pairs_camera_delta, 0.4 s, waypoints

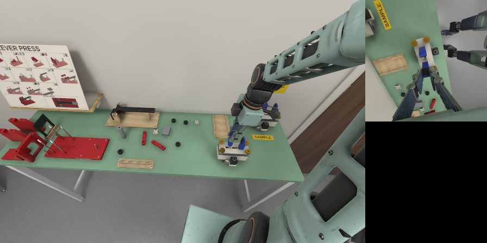R 207 57 639, -9 64 77, -6 76 -64, 19. Base. Camera 712, 0 -64 -77

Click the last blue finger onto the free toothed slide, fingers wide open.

position x=+1 y=+2 z=+2 grip=-9
